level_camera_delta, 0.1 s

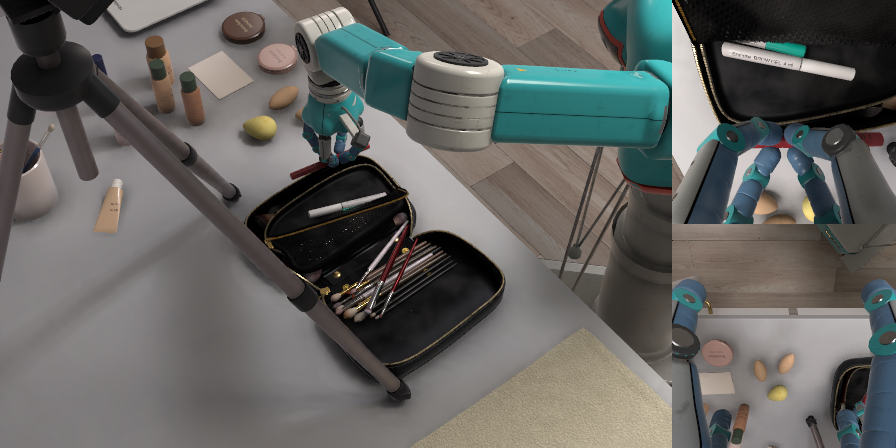R 37 928 1285, 0 100 0, -19 0 -98, 126, tips 0 -73 123, 72 0 123, 0 72 123, -72 0 123. L -56 1082 1025, 0 100 0, -33 0 -95, 9, tips 0 10 123, 11 0 123, 0 -13 123, -13 0 123. Camera 1175, -4 77 64, 100 5 0

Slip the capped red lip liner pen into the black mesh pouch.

R500500500 L500515483500487500491t500491494i490501495m498512494r514501492
